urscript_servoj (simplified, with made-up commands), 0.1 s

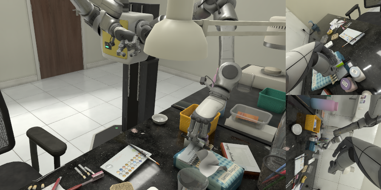R joints 129 14 -84 111 -153 36 -140, 367 354 301, 69 54 -47, -58 81 8, 6, tips 17 35 122, 18 67 124, 7 47 81, -11 43 72. L joints 2 121 -65 97 34 24 69, 395 729 98, 0 0 -100, -100 4 0, 16, tips 16 -35 134, 26 -67 136, 7 -67 136, -11 -43 72. Torso joints 619. Camera 1023 999 534, -70 -59 -41, -66 75 5
right: servoj([2.2468, 0.2401, -1.4661, 1.9386, -2.6785, 0.6218, -2.4424])
right: rq_move(241)
right: set_thumb([0.017, 0.035, 0.122])
right: set_index([0.018, 0.067, 0.124])
right: set_middle([0.007, 0.047, 0.081])
right: set_ring([-0.011, 0.043, 0.072])
left: servoj([0.0372, 2.1203, -1.1271, 1.6974, 0.6008, 0.4131, 1.2119])
left: rq_move(216)
left: set_thumb([0.016, -0.035, 0.134])
left: set_index([0.026, -0.067, 0.136])
left: set_middle([0.007, -0.067, 0.136])
left: set_ring([-0.011, -0.043, 0.072])
set_torso([0.619])

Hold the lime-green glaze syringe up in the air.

right: set_index([0.018, 0.066, 0.123])
right: set_ring([-0.010, 0.043, 0.071])
left: servoj([0.0454, 2.0971, -1.1323, 1.6976, 0.6105, 0.3926, 1.1893])
left: rq_move(215)
left: set_middle([0.007, -0.066, 0.136])
left: set_ring([-0.011, -0.043, 0.071])
